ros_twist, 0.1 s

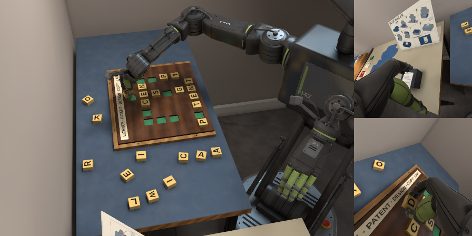R 350 -642 73, 1 -1 -100, -39 -92 1, 29, tips 15 25 124, 23 69 125, 6 69 125, -10 43 56, -22 41 51. L 402 79 221, 1 0 -100, -100 0 -1, 96, tips 15 12 123, 21 -106 124, 4 -106 125, -13 -107 122, -28 -104 102. Base. Camera 1032 221 1016, -53 -47 -71, -67 75 0

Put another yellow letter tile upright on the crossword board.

right_twist: {linear: {x: -0.057, y: -0.024, z: -0.062}, angular: {x: 0.02, y: -0.01, z: -0.66}}
right_gripper: {position: 0.014}
right_thumb: {thumb_x: 0.000, thumb_y: 0.000, thumb_z: 0.000}
right_index: {index_x: 0.000, index_y: 0.000, index_z: 0.000}
right_middle: {middle_x: 0.000, middle_y: 0.000, middle_z: 0.000}
right_ring: {ring_x: 0.000, ring_y: 0.000, ring_z: 0.000}
right_little: {little_x: 0.000, little_y: 0.000, little_z: 0.000}
left_twist: {linear: {x: 0.000, y: 0.000, z: 0.000}, angular: {x: 0.00, y: 0.00, z: 0.00}}
left_gripper: {position: 0.096}
left_thumb: {thumb_x: 0.000, thumb_y: 0.000, thumb_z: 0.000}
left_index: {index_x: 0.000, index_y: 0.000, index_z: 0.000}
left_middle: {middle_x: 0.000, middle_y: 0.000, middle_z: 0.000}
left_ring: {ring_x: 0.000, ring_y: 0.000, ring_z: 0.000}
left_little: {little_x: 0.000, little_y: 0.000, little_z: 0.000}
cmd_vel: {linear: {x: 0.000, y: 0.000}, angular: {z: 0.00}}
